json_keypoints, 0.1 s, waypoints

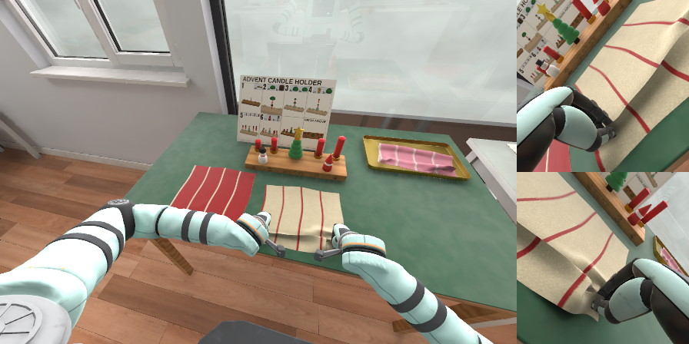R 437 -113 15, 0 0 -100, 100 1 0, 0, tips 12 37 102, 14 48 105, 3 47 104. L 426 98 15, 1 0 -100, -100 -1 -1, 0, tips 13 -36 102, 17 -47 105, 3 -46 103. Base. Head 15 38. Camera 154 22 587, 66 21 -72, 26 -97 -4
{"right": {"points": [437.7, -113.5, 134.6, 427.2, -113.0, 14.6, 447.2, -112.8, 14.6], "thumb": [12.2, 36.7, 102.1], "index": [13.9, 47.9, 104.6], "middle": [3.1, 47.4, 104.4]}, "left": {"points": [425.5, 97.9, 134.9, 416.3, 98.0, 14.8, 436.3, 98.2, 14.9], "thumb": [13.4, -35.8, 102.5], "index": [17.0, -47.4, 104.6], "middle": [3.3, -45.7, 103.5]}, "base": [0.0, 0.0, 0.000], "head": [0.263, 0.662]}

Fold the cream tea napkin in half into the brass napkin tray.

{"right": {"points": [437.0, -112.8, 137.1, 427.2, -112.6, 17.1, 447.2, -112.5, 17.1], "thumb": [16.0, 55.7, 92.7], "index": [16.4, 32.2, 97.9], "middle": [4.3, 41.8, 101.1]}, "left": {"points": [426.2, 97.6, 138.4, 416.6, 97.7, 18.4, 436.6, 97.8, 18.5], "thumb": [16.0, -55.9, 92.3], "index": [16.3, -31.4, 97.5], "middle": [3.4, -41.9, 102.0]}, "base": [-0.5, 0.7, 0.000], "head": [0.265, 0.662]}
